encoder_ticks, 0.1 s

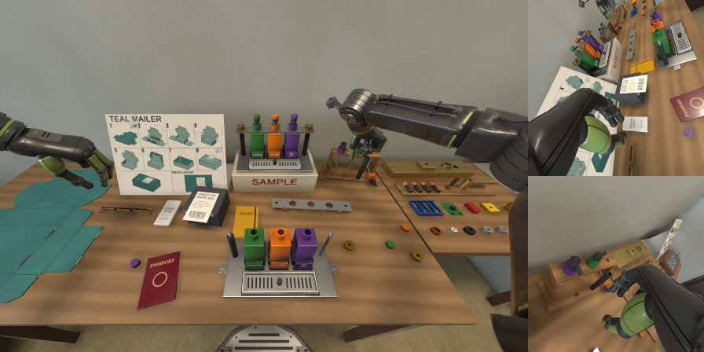R joints 107 37 -110 79 66 -93 103, 599 -323 171, 2 -5 -100, 45 -89 5, 39, tips 15 20 124, 24 73 125, 6 74 125, -10 40 66, -21 39 59. L joints 97 84 -75 95 121 -86 -46, 399 399 237, 0 0 -100, -47 88 -1, 14, tips 15 -32 124, 23 -61 126, 7 -61 125, -10 -40 66, -21 -39 59. Torso joints 357. Base. Head 0 43. Camera 105 1 531, 73 0 -68, 0 -100 0
3268,2470,802,2946,2804,985,3219,39,15,20,124,24,73,125,6,74,125,-10,40,66,-21,39,59,3149,3008,1191,3132,3420,1071,1523,14,15,-32,124,23,-61,126,7,-61,125,-10,-40,66,-21,-39,59,357,0,0,2048,2048,2536

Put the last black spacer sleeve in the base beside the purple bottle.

3231,2434,807,2765,2796,1011,3168,39,15,19,124,24,73,125,6,74,125,-10,40,66,-21,39,59,3150,3007,1191,3131,3421,1070,1523,14,15,-32,124,23,-62,125,6,-61,124,-10,-40,66,-21,-39,59,356,0,0,2048,2049,2536
